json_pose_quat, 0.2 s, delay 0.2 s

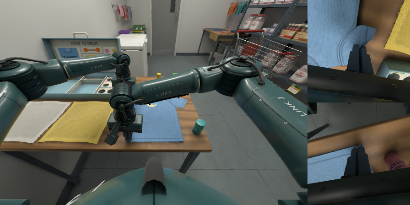R 330 103 23, 0 9 -100, 1 100 9, 3. L 562 155 42, 0 7 -100, 0 100 7, 3. Base. Head 0 42. Camera 113 0 408, 74 0 -67, 0 -100 0
{"right": {"position": [0.330, 0.103, 0.023], "rotation": [0.001, -0.003, -0.999, -0.044], "gripper": 0.003}, "left": {"position": [0.562, 0.155, 0.042], "rotation": [0.001, -0.002, 0.999, 0.034], "gripper": 0.003}, "base": [0.000, 0.000, 0.000], "head": [0.002, 0.732]}

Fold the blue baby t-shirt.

{"right": {"position": [0.330, 0.094, 0.034], "rotation": [0.001, -0.003, -0.996, -0.095], "gripper": 0.000}, "left": {"position": [0.563, 0.129, 0.066], "rotation": [0.001, -0.003, 0.998, 0.071], "gripper": 0.001}}
